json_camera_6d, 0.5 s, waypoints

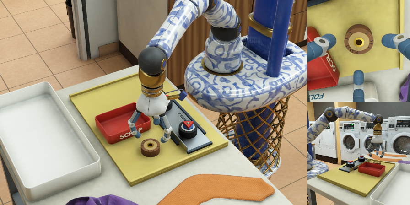R -4 84 1509, 0 77 64, -26 62 -75, 72, tips 0 -44 146, 38 23 147, -38 22 147. Camera 1107, 0 -78 -63
{"arm": {"position": [-0.004, 0.084, 1.509], "rotation": [0.967, 0.160, -0.199, -0.256, 0.615, -0.746], "gripper": 0.072, "thumb": [0.000, -0.044, 0.146], "index": [0.038, 0.023, 0.147], "middle": [-0.038, 0.022, 0.147]}}

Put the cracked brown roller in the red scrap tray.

{"arm": {"position": [-0.008, 0.095, 1.516], "rotation": [0.967, 0.160, -0.200, -0.256, 0.616, -0.745], "gripper": 0.071, "thumb": [0.000, -0.044, 0.146], "index": [0.038, 0.023, 0.147], "middle": [-0.038, 0.022, 0.147]}}
